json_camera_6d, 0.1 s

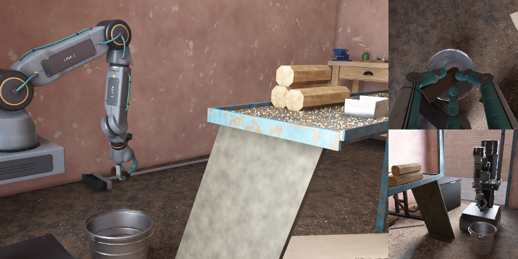R -275 172 1601, 5 76 65, 72 43 -55, 25, tips 0 -24 146, 11 7 142, -21 13 146. Camera 970, 3 -98 -20
{"arm": {"position": [-0.275, 0.172, 1.601], "rotation": [0.691, -0.497, 0.525, 0.721, 0.427, -0.545], "gripper": 0.025, "thumb": [0.000, -0.024, 0.146], "index": [0.011, 0.007, 0.142], "middle": [-0.021, 0.013, 0.146]}}

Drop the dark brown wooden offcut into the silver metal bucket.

{"arm": {"position": [-0.282, 0.240, 1.617], "rotation": [0.705, -0.489, 0.513, 0.709, 0.470, -0.526], "gripper": 0.010, "thumb": [0.000, -0.016, 0.143], "index": [0.010, 0.006, 0.141], "middle": [-0.013, 0.002, 0.142]}}
